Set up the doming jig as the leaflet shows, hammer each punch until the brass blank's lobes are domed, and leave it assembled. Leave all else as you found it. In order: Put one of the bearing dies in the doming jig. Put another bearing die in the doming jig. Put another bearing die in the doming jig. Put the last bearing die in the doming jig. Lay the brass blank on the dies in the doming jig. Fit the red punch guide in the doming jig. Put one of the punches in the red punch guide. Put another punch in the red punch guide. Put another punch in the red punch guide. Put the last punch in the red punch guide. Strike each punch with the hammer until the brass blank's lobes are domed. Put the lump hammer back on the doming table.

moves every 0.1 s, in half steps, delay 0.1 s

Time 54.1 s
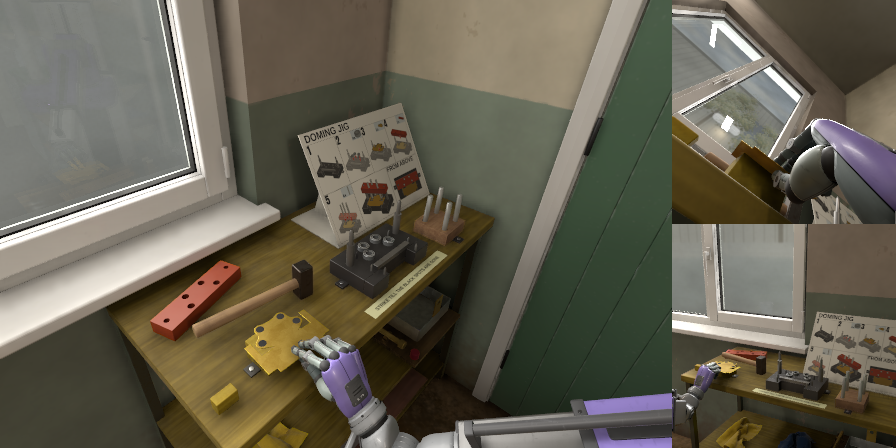C534 R490644362430514570490401510001t515539622i524555621m506555623r492531578l482532570e552652323

Rt501508497i499498499m500496498
Rt503523489i498491497m499488494r500499496l501500497
Rt506535478i496484493m498481489l502499496
Rt506535477i496481492m498480488r500499496
Rt506535477i495481491m497480488r500499496l502500496
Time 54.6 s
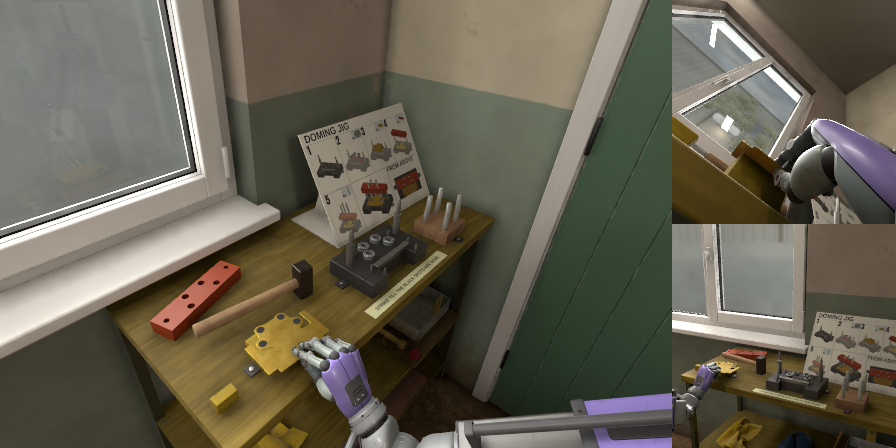C534 R490644362430514570490401510000t515543620i523553621m507553622r492531575l482531567e552652323

Rr500499496l501499496
Rr500499496
Rr500499496l501499496
R502488499r500499496l501500496
R502468499
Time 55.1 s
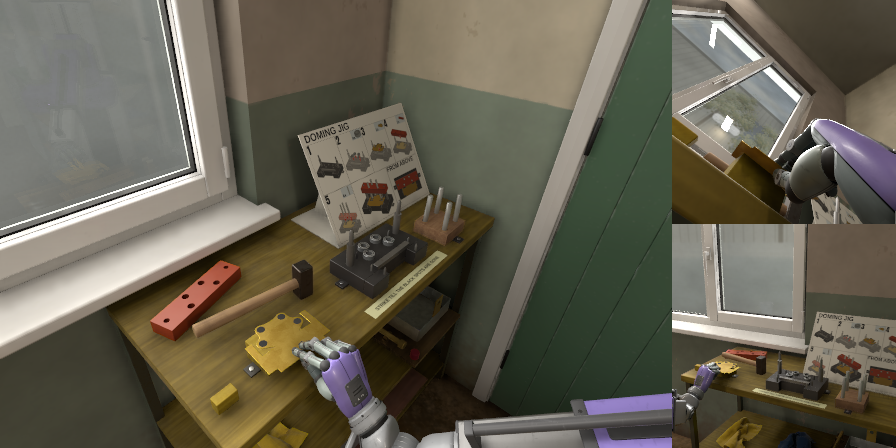C534 R490643362430514570490401510000t515542621i524552620m507552622r492529569l483530560e552651322

R511452506i495483492r500499496
R529448518500498500500r500500496l500501498
R550456537
R570468557
R580478571m497480487r500500497
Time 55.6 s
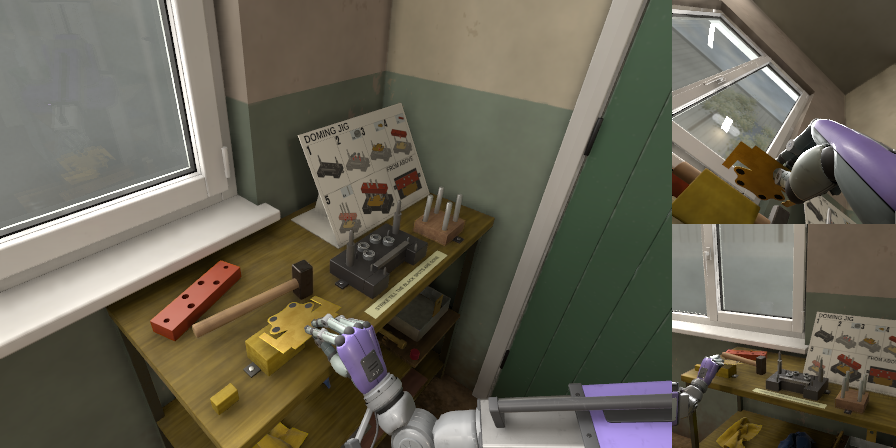C534 R499632369429514569490401510000t515543621i524552620m507553622r492529566l483531557e562641328

R584482575500498500500
R582484576
R582484576
R581484574501500502500
R581484574
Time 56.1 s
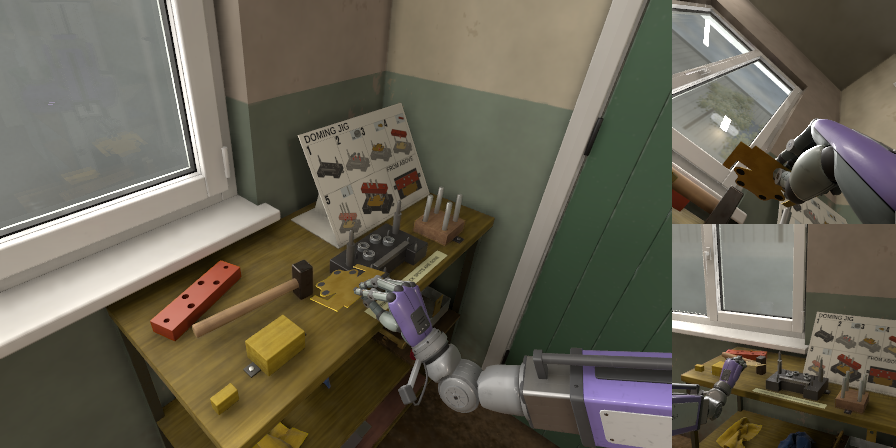C534 R521628389428514568490401510000t515543621i524552620m507553622r492529564l483531557e582637344

R581484574500500500500
R581484574
R582484576500498500500
R581486574
R569490575
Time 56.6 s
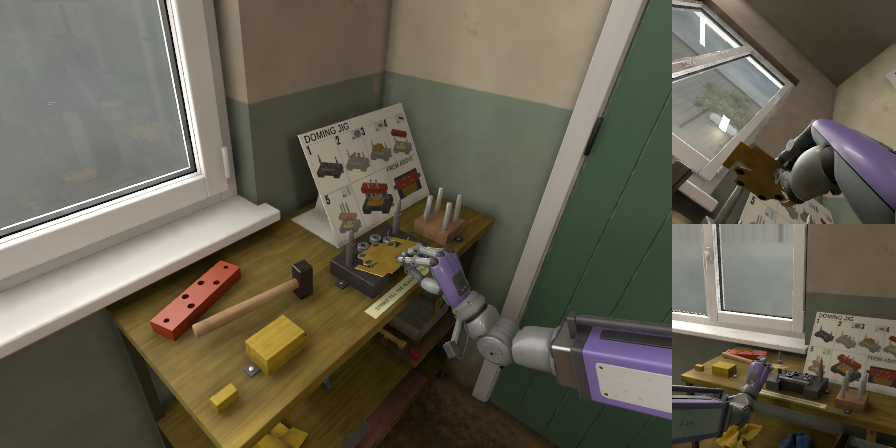C534 R542625409427515566489401510000t515543621i524552620m507553622r492529564l483531557e600633360

R543498577
R511508573
R484516561
R472518547
R469518535
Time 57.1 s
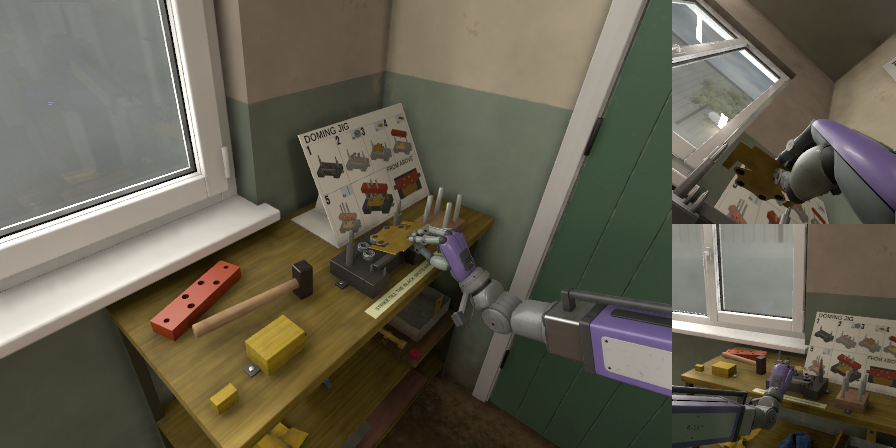C534 R545627425427514566489401510000t515543621i524552620m507553622r492529564l483531557e603635373

R478512520
R490504508
hold
hold
hold
R499512498
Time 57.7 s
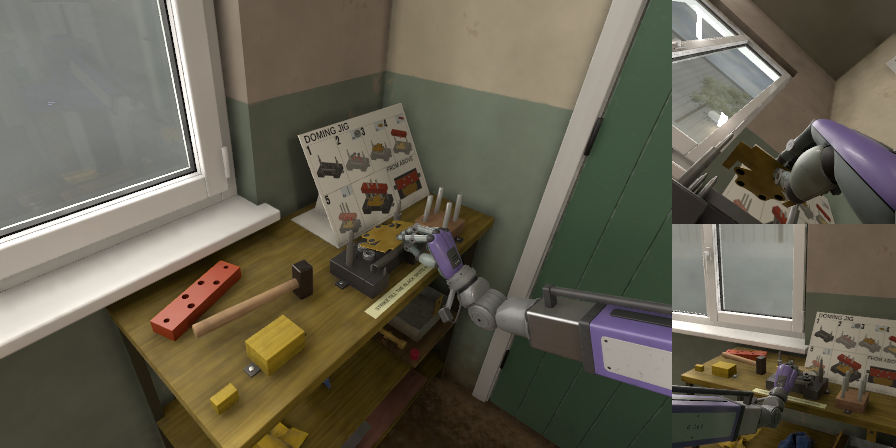C534 R542629429427514567489401510000t515543621i524552620m507553622r492529564l483531557e598638378

R499524498
R500530500
R500528500
R500526500
R500524500t506534478i494482491
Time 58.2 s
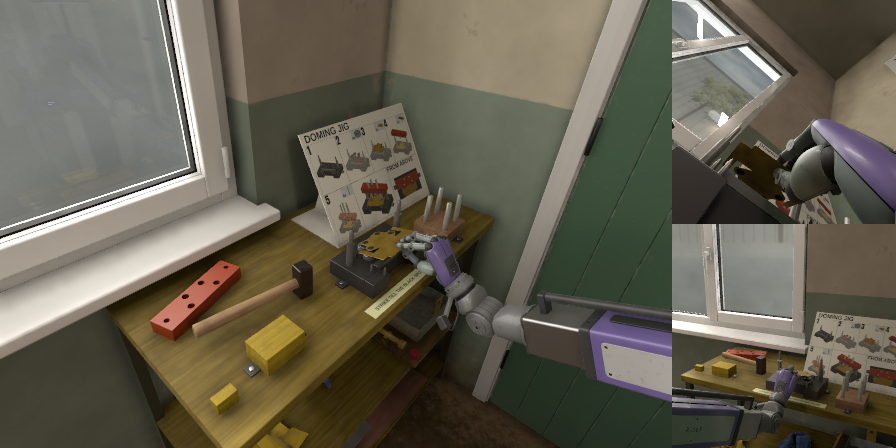C534 R542635429427514567489401510000t515543621i524552620m507553622r492529564l483531557e597643378

R500522500
R500522500500498500500
R500518500
R500516500
R500510500
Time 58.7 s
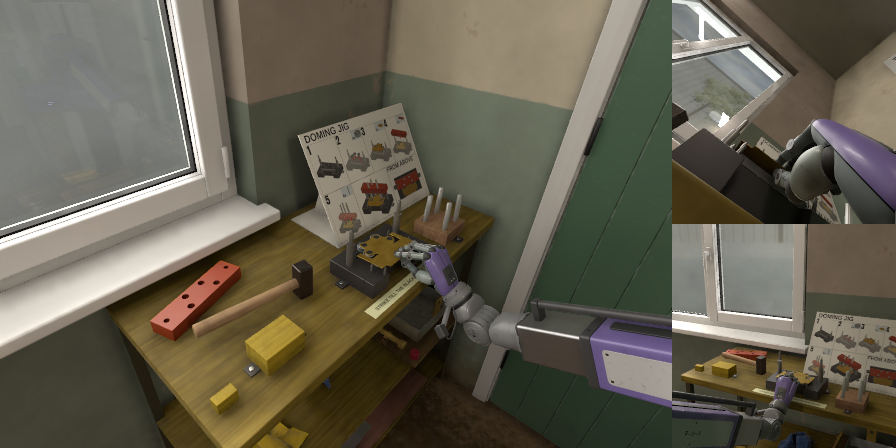C534 R541641429426514566490401509000t515542621i524552620m507552622r492529564l483531557e597649379

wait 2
Rt504527485i496486494m498485491
Rt501510496i498495498m499495497r500500499
Rt500499500i501500500m500501500r500500501
Ri502500500r499500500
Rt500499500i501500500r500500499
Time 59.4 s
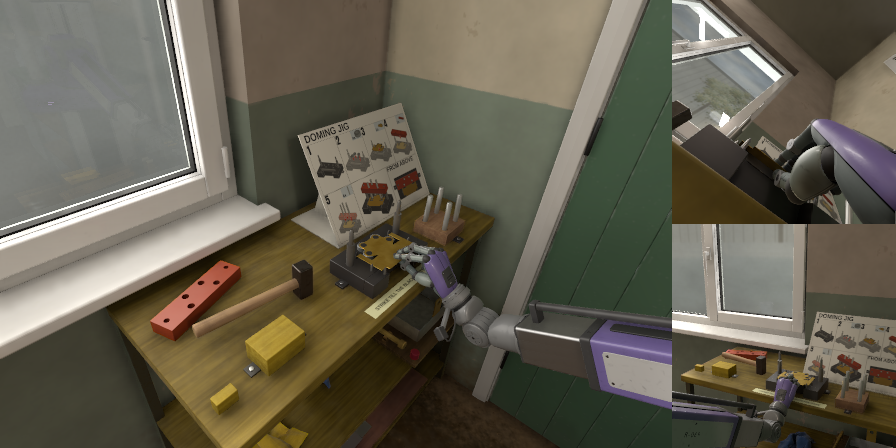C534 R541642429426514566490401509000t515540621i524554621m507554623r492529565l483531557e597650379

Ri499500500m500500499r500500499
Rt500498499i500502500m500503499
Rt500493500i500508502m500507500r500500503l500500503
Rt500492500i500511502m500509500r499501506l499500505
Rt500494501i499508502m500506501l499501510
Ri499502501l500500506
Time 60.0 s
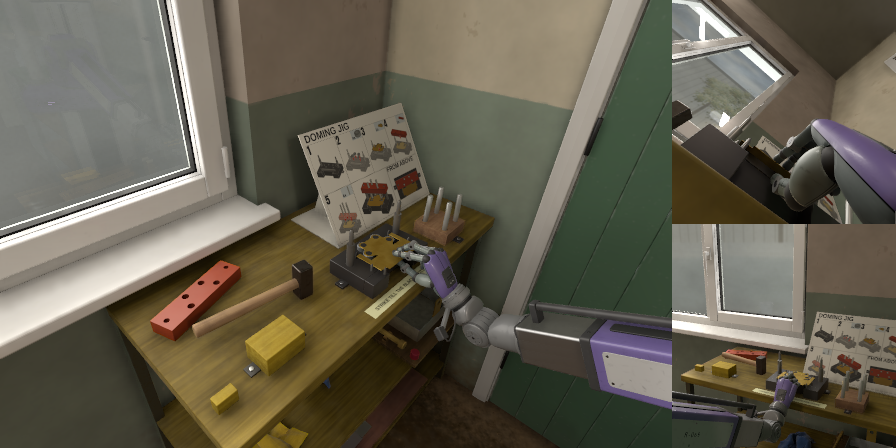C534 R541642429426514566489401509016t515533621i524564623m507563622r492529570l482531562e597650379

Rr500501503
Rr500501503l501500505
Rr500501503l500501506
Rr500501503
R504500498r500501503l500501502
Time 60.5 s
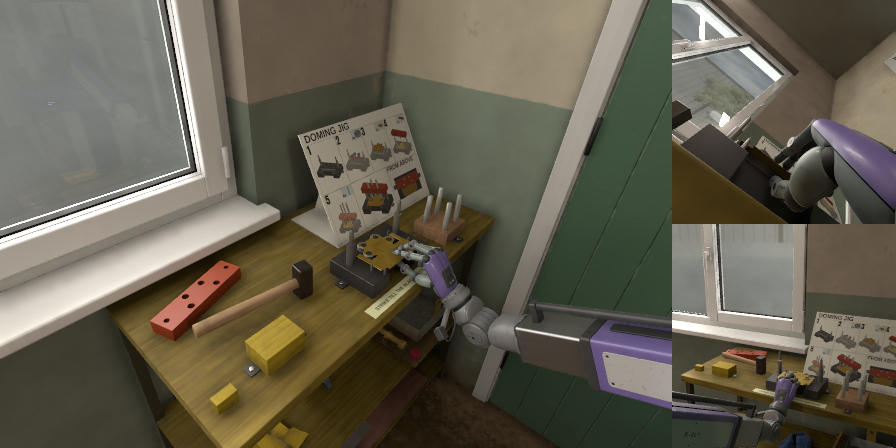C534 R541642429426514566489401509017t515532622i523563623m507563623r492531576l482531569e597650379

R514500487l500501502
R526498478
R527498476
R522498480
R513498490
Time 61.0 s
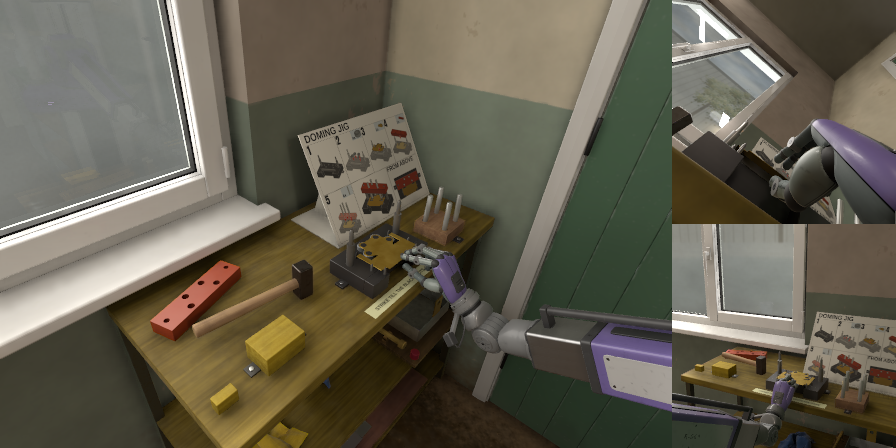C534 R546642424426514566489401509017t515532622i523563623m507563623r492532578l481532571e602649375

R506498498
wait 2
R500496500
R500488500e499490498
R500476500e500478500
R502466499e499466498
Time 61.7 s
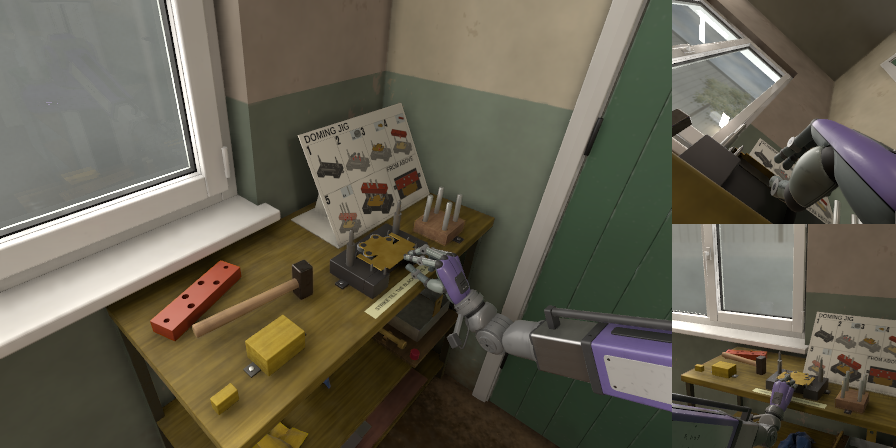C534 R547640424426514566490401509017t515532622i523563623m507563623r492532578l481532571e602647374

R502456499e499456498
R502444499e499446498
R500444500e499446498
R500448500e500450500
R500450500e500452500
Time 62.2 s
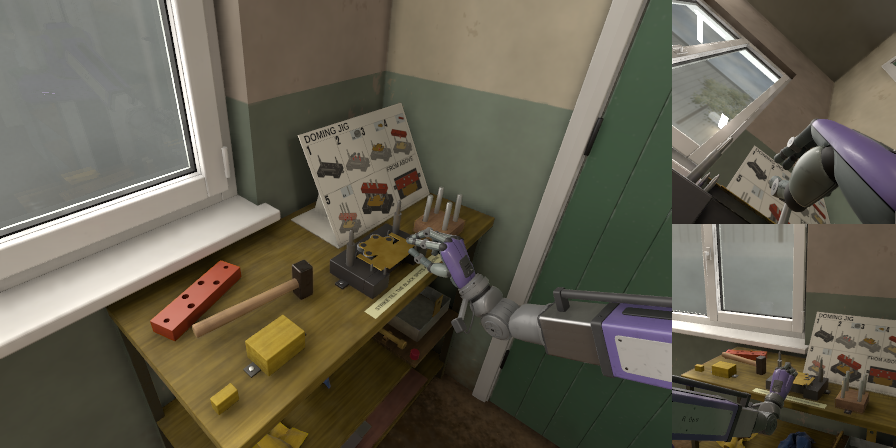C534 R547628424426514566489401509017t515532622i523563623m507563623r492532578l481532571e602633374

R500452500e500454500
R500454500e500456500
R502452499e499454498
R502456499e502458499
R500458500e500460500
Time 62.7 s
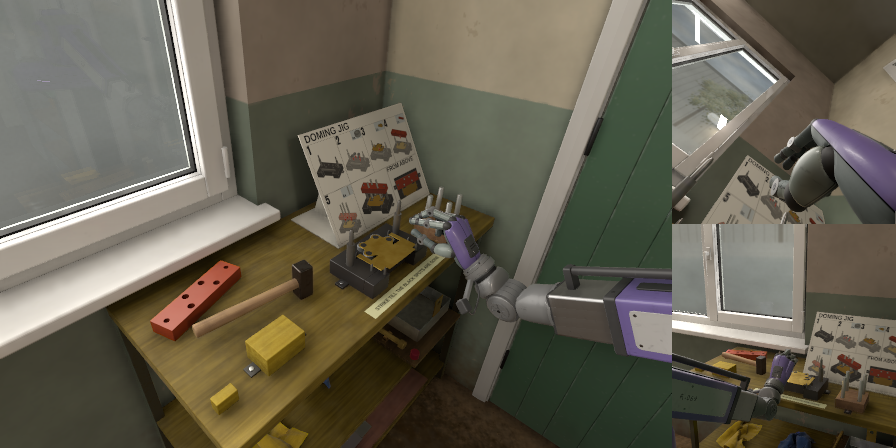C534 R547616424426514566489401509017t515532622i523563623m507563623r492532578l481532571e602623374

R500458500e500460500
R500454500e500456500
R502456499e500456500
R502454499e502456499
R502456499e500456500
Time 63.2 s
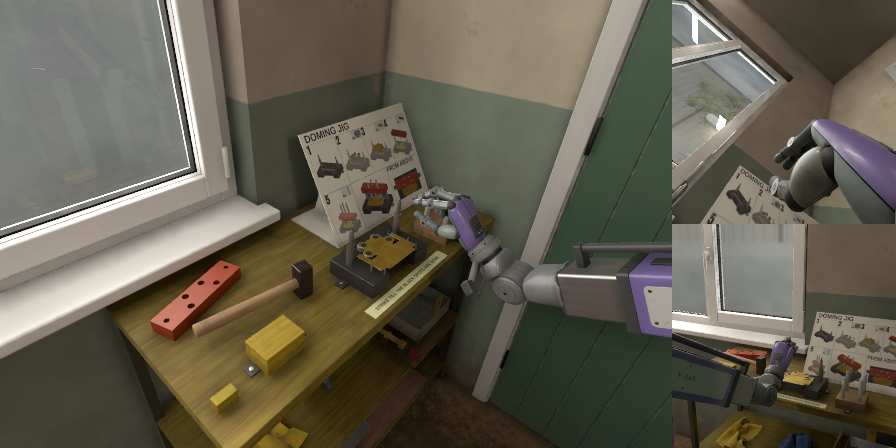C534 R547604424426514566489401509017t515532622i523563623m507563623r492532578l481532571e603610374

R500464500e499466498
R500476500e498476501
hold
hold
hold
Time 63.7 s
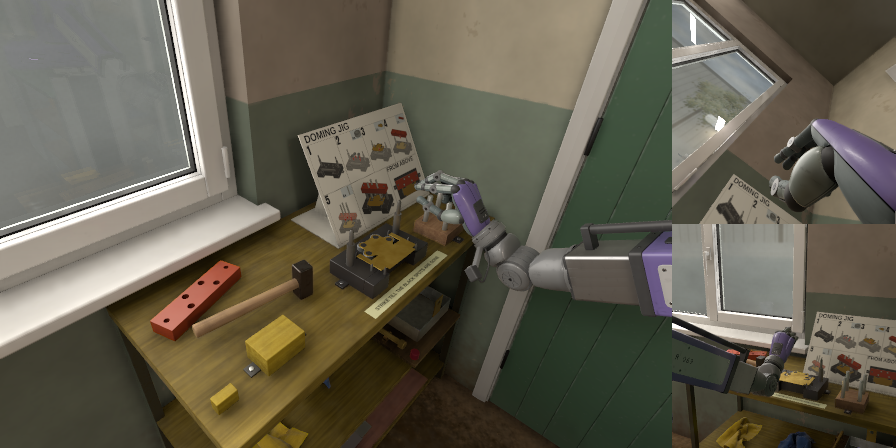C534 R547598424426514566489401509017t515532622i523563623m507563623r492532578l481532571e602604374

hold
R482496488499500498500t500499500i500501500m500501500
R461494475495498493500t500495500i500505500m500505500
R446500464485496485500t500492500i500509500m500508500
R442510461477494477500t500489500i500512500m500510500
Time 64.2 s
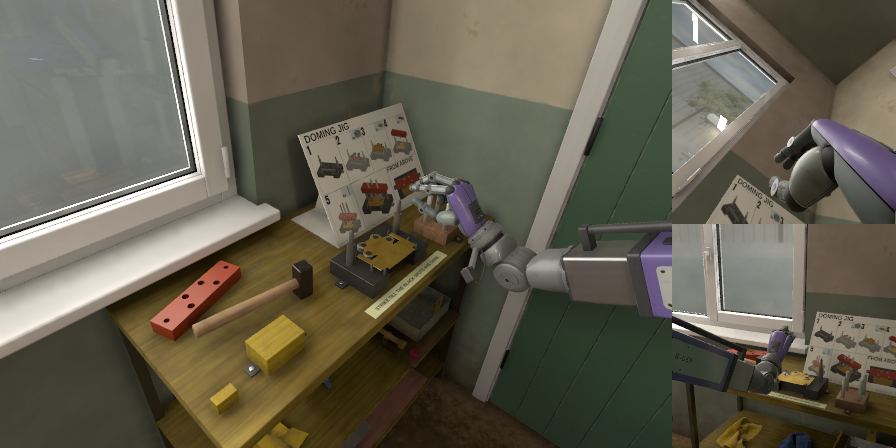C534 R542597421426519565486402512022t515529622i523566623m507566623r492532578l481532571e598601370

R437516459476494473500t500489500i500511499m500511500
R435518458477494471500t500488500i500511500m500511500
R434520456476492469500t500488500i500510500m500511500
R435520458476492469500t500488500i500511500m500511500
R435522458476490469500t500491500i500508499m500509500
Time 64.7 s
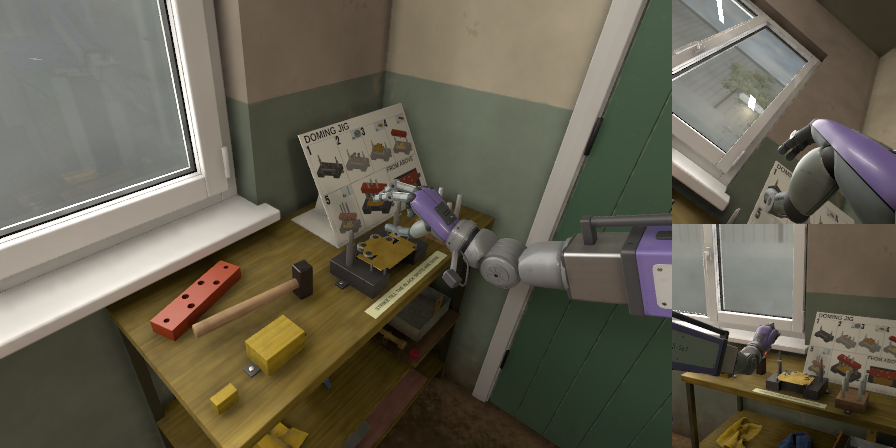C534 R526603411431546555464411529053t515514622i523581623m507581623r492532578l481532571e590593363

R433522459478490468500
R433522459478492468500i500502500
R431524460478492468500
R433524459480490467500
R433522459480490469500
